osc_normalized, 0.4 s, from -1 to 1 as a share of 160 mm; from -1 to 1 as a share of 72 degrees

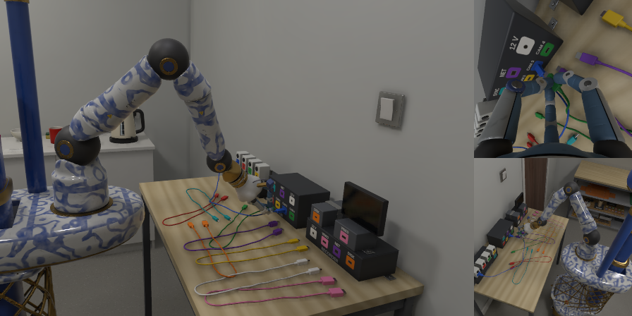R 609 -54 67, 71 6 -70, -70 -7 -71, 7, tips 0 -8 142, 13 2 145, -14 2 144. Base. Camera 59 -1051 547, 38 88 -27, 92 -39 4

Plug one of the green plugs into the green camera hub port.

[0.174, -0.091, -0.141, -0.001, -0.002, -0.067, 1.00, 0.000, 0.000, 0.000, 0.000, 0.000, 0.000, 0.000, 0.000, 0.000, 0.000, 0.000, 0.000]
